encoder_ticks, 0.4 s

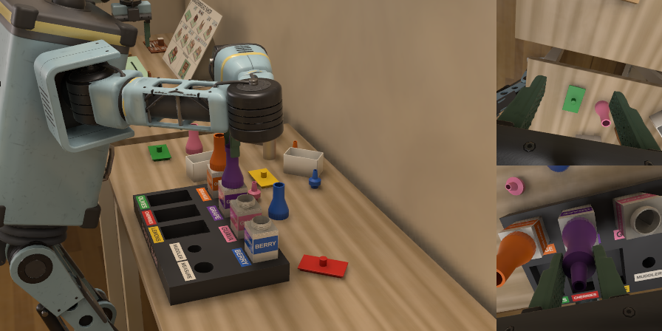R joints 112 57 -92 134 -87 90 86, 343 -223 205, 0 0 -100, -16 -99 0, 31. L joints 102 85 -66 119 99 -108 -64, 349 435 293, 0 0 -100, 99 -17 0, 71. Torso joints 476. Base. Camera -287 -1472 829, 43 80 -43, 88 -48 -1
3323,2695,998,3567,1062,3068,3028,31,3214,3010,1299,3400,3179,823,1318,71,476,0,0,2048

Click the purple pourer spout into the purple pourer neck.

3322,2694,998,3569,1062,3068,3030,45,3212,3011,1298,3401,3178,825,1317,71,476,0,0,2048
